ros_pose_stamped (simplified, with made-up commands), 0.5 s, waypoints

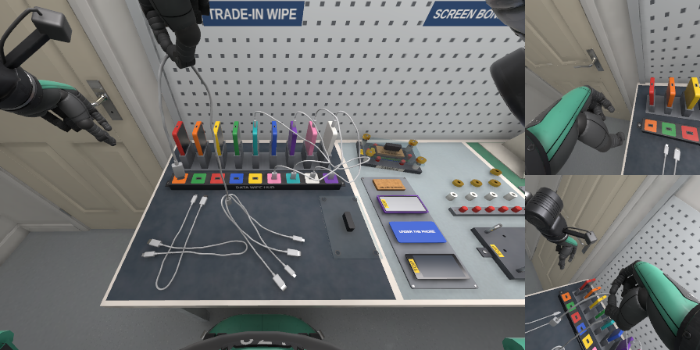R 376 105 412, 26 20 -94, 76 56 33, 0, tips 17 38 107, 20 52 108, 6 45 64, -10 42 58, -22 41 52. L 448 321 254, 17 -23 -96, -82 -58 0, 26, tips 15 -18 124, 15 -76 125, 7 -44 74, -10 -40 66, -21 -39 59. Base. Head 0 43. Camera 118 0 489, 67 0 -74, 0 -100 0
right_pose: {position: {x: 0.3763, y: 0.1050, z: 0.4122}, orientation: {x: 0.445, y: 0.879, z: 0.153, w: 0.072}}
right_gripper: {position: 0.0000}
right_thumb: {thumb_x: 0.0174, thumb_y: 0.0380, thumb_z: 0.1067}
right_index: {index_x: 0.0196, index_y: 0.0518, index_z: 0.1078}
right_middle: {middle_x: 0.0065, middle_y: 0.0447, middle_z: 0.0644}
right_ring: {ring_x: -0.0102, ring_y: 0.0424, ring_z: 0.0575}
right_little: {little_x: -0.0216, little_y: 0.0411, little_z: 0.0524}
left_pose: {position: {x: 0.4479, y: 0.3212, z: 0.2541}, orientation: {x: 0.879, y: -0.455, z: 0.128, w: 0.066}}
left_gripper: {position: 0.0262}
left_thumb: {thumb_x: 0.0147, thumb_y: -0.0184, thumb_z: 0.1245}
left_index: {index_x: 0.0153, index_y: -0.0755, index_z: 0.1255}
left_middle: {middle_x: 0.0065, middle_y: -0.0437, middle_z: 0.0742}
left_ring: {ring_x: -0.0100, ring_y: -0.0400, ring_z: 0.0662}
left_little: {little_x: -0.0212, little_y: -0.0391, little_z: 0.0592}
base: {forward: 0.0000, left: 0.0000, turn_left: 0.000}
head: {pan: -0.001, tilt: 0.756}

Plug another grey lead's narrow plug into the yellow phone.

right_pose: {position: {x: 0.3763, y: 0.1051, z: 0.4137}, orientation: {x: 0.444, y: 0.879, z: 0.155, w: 0.076}}
right_gripper: {position: 0.0001}
right_thumb: {thumb_x: 0.0181, thumb_y: 0.0416, thumb_z: 0.1048}
right_index: {index_x: 0.0199, index_y: 0.0486, index_z: 0.1059}
right_middle: {middle_x: 0.0065, middle_y: 0.0448, middle_z: 0.0644}
right_ring: {ring_x: -0.0105, ring_y: 0.0418, ring_z: 0.0572}
right_little: {little_x: -0.0212, little_y: 0.0409, little_z: 0.0527}
left_pose: {position: {x: 0.4478, y: 0.3210, z: 0.2541}, orientation: {x: 0.879, y: -0.455, z: 0.128, w: 0.066}}
left_gripper: {position: 0.0261}
left_thumb: {thumb_x: 0.0148, thumb_y: -0.0187, thumb_z: 0.1244}
left_index: {index_x: 0.0150, index_y: -0.0750, index_z: 0.1254}
left_middle: {middle_x: 0.0065, middle_y: -0.0437, middle_z: 0.0740}
left_ring: {ring_x: -0.0101, ring_y: -0.0399, ring_z: 0.0662}
left_little: {little_x: -0.0216, little_y: -0.0393, little_z: 0.0585}
